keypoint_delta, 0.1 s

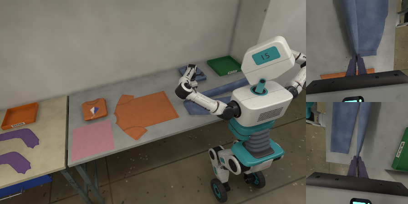R 840 978 1365, 0 100 0, -30 0 95, 6. L 223 1026 1180, 0 100 -1, 30 -1 -95, 6. Base. Camera 1936, -5 67 74, 100 8 0

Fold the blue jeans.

R511507468498501501501501493 L507504479498500502500500494 B500500500
